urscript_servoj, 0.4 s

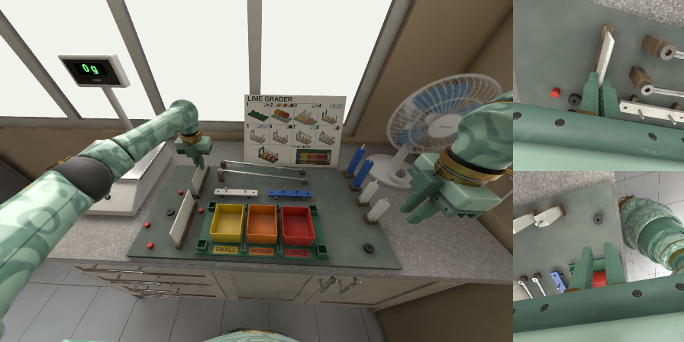R joints 124 74 -112 130 -115 109 -72, 342 -319 212, 0 0 -100, -100 0 0, 16. L joints 77 24 -67 55 106 -114 -116, 602 239 90, 0 0 -100, 0 -100 0, 3. Torso joints 401. Base. Camera 128 3 532, 72 3 -69, 4 -100 0
servoj([2.1587, 1.2965, -1.9566, 2.2603, -2.0097, 1.9096, -1.2489]) # right
rq_move(218) # right
servoj([1.3416, 0.4239, -1.1686, 0.9588, 1.8452, -1.9858, -2.0182]) # left
rq_move(248) # left
set_torso([0.401])
set_base([0.000, 0.000, 0.0000])

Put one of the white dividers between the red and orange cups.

servoj([2.1592, 1.2974, -1.9566, 2.2611, -2.0098, 1.9100, -1.2490]) # right
servoj([1.3728, 0.4328, -1.1672, 0.9802, 1.8899, -2.0382, -1.9771]) # left
rq_move(255) # left
set_base([0.000, 0.000, 0.0004])
